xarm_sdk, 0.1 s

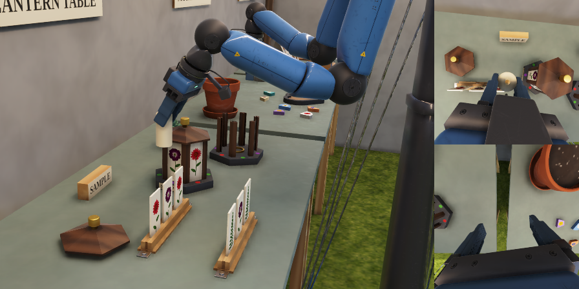R 408 -490 215, 5 -4 -100, 9 -99 5, 94. L 545 276 232, 48 -13 -87, -26 -97 0, 36. Base. Camera 279 1402 538, 12 -94 -30, -99 -14 4
right.set_servo_cartesian([408.1, -489.5, 215.3, 177.3, -2.8, 5.4])
right.set_gripper_position(850)
left.set_servo_cartesian([545.1, 275.9, 232.2, -179.9, -29.5, -15.0])
left.set_gripper_position(329)
base.move(0.0, 0.0, 0.0)

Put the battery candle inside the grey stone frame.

right.set_servo_cartesian([408.0, -489.5, 215.4, 177.3, -2.8, 5.4])
left.set_servo_cartesian([532.5, 237.2, 266.9, -180.3, -29.1, -17.8])
left.set_gripper_position(3)
